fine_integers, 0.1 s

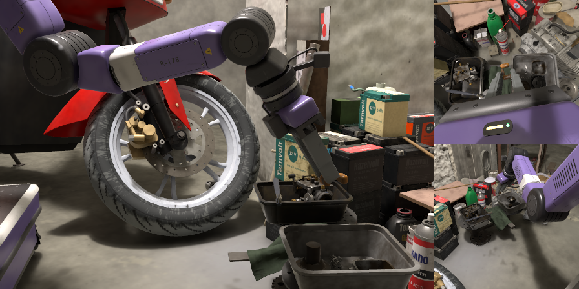R 945 -199 321, 52 3 -85, 7 -100 1, 23. Camera 653 -882 543, 15 96 -23, 99 -16 -1
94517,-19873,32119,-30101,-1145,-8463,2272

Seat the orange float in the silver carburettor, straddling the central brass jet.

95545,-14720,32260,-29870,-1514,-8832,38
